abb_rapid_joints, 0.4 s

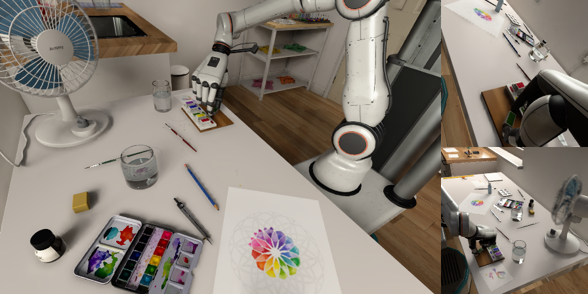R joints 70 16 99 7 97 -148, 331 -393 28, 0 1 -100, 80 60 1, 20, tips 21 37 176, 21 96 179, 9 62 105, -14 57 94, -30 55 85. Torso joints 241. Base. Camera 686 247 436, -41 -66 -63, -87 48 7
MoveAbsJ [70.3,15.6,98.8,6.5,97.0,-147.6], vmax, fine, tool0;
g_MoveTo 19.9;
Set_thumb [20.9,37.5,176.3];
Set_index [21.3,95.7,178.5];
Set_middle [8.9,61.6,105.0];
Set_ring [-14.2,56.7,94.1];
Set_little [-30.1,55.5,84.7];
Set_torso [241.0];
Set_base [0.0,0.0,0.0];

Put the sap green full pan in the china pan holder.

MoveAbsJ [70.2,15.6,98.9,6.5,96.9,-147.6], vmax, fine, tool0;
g_MoveTo 0.0;
Set_thumb [21.0,44.0,177.0];
Set_index [21.5,87.2,177.4];
Set_middle [8.7,61.9,104.7];
Set_ring [-14.2,56.7,93.1];
Set_little [-30.4,55.3,84.8];
Set_base [0.0,0.1,0.0];
